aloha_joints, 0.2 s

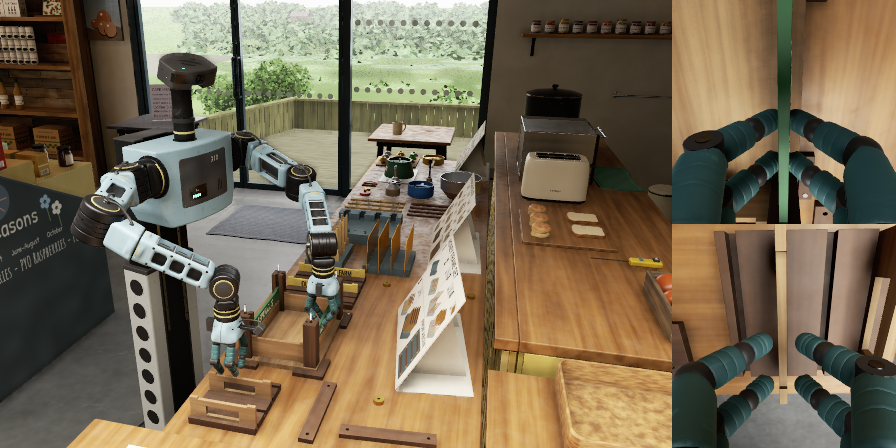R joints 96 61 -124 96 -90 61 -70, 464 -340 874, 0 0 -100, 25 -97 0, 15, tips 19 -16 131, 19 16 131, -19 16 131, -19 -16 131. L joints 77 -6 -101 45 -92 74 66, 536 -31 871, -1 0 -100, 97 25 -1, 1, tips 19 9 130, 19 -9 131, -19 -9 131, -19 9 130. Torso joints 754. Base. Camera 1259 -1248 1676, -46 82 -35, 87 49 0
[1.346, -0.096, -1.760, 0.779, -1.608, 1.297, 1.152, 0.01, 0.019, 0.009, 0.130, 0.019, -0.009, 0.131, -0.019, -0.009, 0.131, -0.019, 0.009, 0.130, 1.675, 1.067, -2.161, 1.680, -1.578, 1.065, -1.226, 0.14, 0.019, -0.016, 0.131, 0.019, 0.016, 0.131, -0.019, 0.016, 0.131, -0.019, -0.016, 0.131, 0.754, 0.000, 0.000, 0.000]

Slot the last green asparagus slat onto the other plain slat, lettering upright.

[1.346, -0.097, -1.760, 0.778, -1.609, 1.297, 1.152, 0.03, 0.019, 0.011, 0.131, 0.019, -0.011, 0.131, -0.019, -0.011, 0.131, -0.019, 0.011, 0.130, 1.674, 1.066, -2.161, 1.679, -1.577, 1.065, -1.227, 0.14, 0.019, -0.016, 0.131, 0.019, 0.016, 0.131, -0.019, 0.016, 0.131, -0.019, -0.015, 0.131, 0.754, 0.000, 0.000, 0.000]
